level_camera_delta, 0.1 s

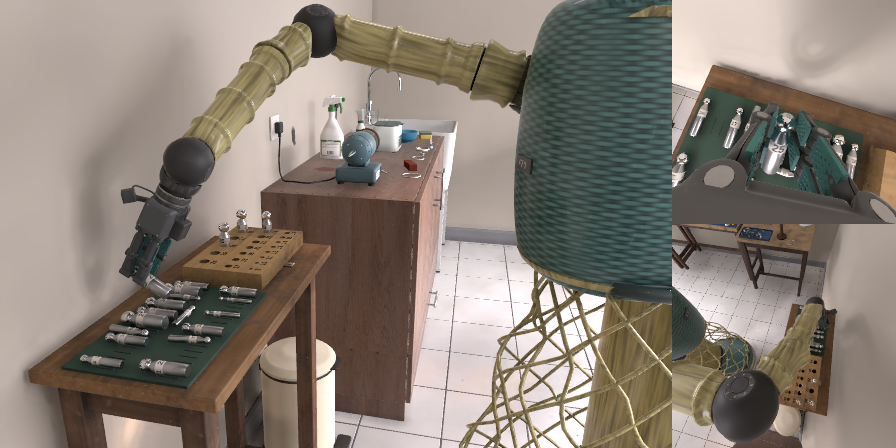R -369 399 956, -47 88 0, 20 11 97, 24. Camera 510, 0 31 95, 100 0 0

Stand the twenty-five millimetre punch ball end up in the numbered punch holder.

R513494540506502517476
